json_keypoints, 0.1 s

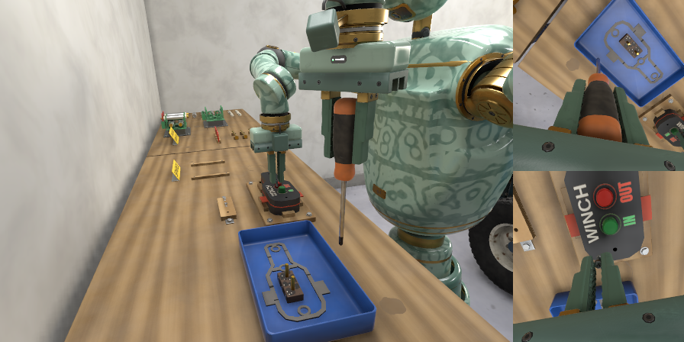R 451 25 107, 0 0 -100, -100 -2 0, 8. L 445 337 263, -1 0 -100, 53 -85 0, 29. Base. Camera 619 662 375, -17 -92 -35, -98 20 -5
{"right": {"points": [451.3, 24.3, 226.8, 465.3, 25.0, 106.7, 437.1, 24.4, 106.8]}, "left": {"points": [445.7, 337.8, 383.4, 457.6, 316.7, 263.4, 431.8, 358.3, 263.5]}, "base": [0.0, 0.0, 0.000]}

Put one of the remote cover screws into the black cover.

{"right": {"points": [431.5, 31.1, 215.8, 443.5, 31.6, 95.7, 417.4, 31.1, 95.9]}, "left": {"points": [445.8, 337.7, 383.6, 450.2, 328.9, 263.6, 439.6, 345.8, 263.7]}, "base": [0.0, 0.1, 0.000]}
